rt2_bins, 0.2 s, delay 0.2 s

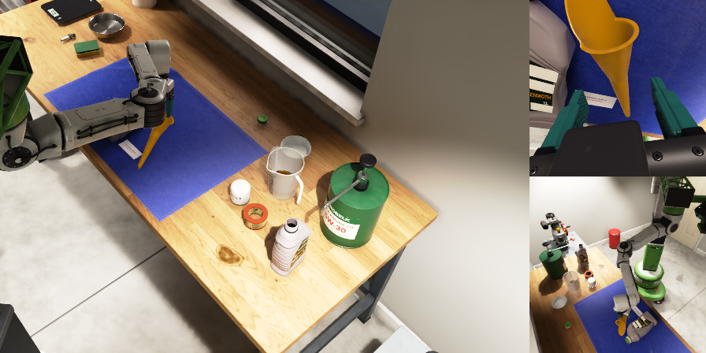R 855 -231 116, -22 5 -98, -23 -97 0, 74. Camera -526 -581 1496, 63 -2 -78, 5 -100 7

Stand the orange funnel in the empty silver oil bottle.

0 125 130 110 128 128 126 54
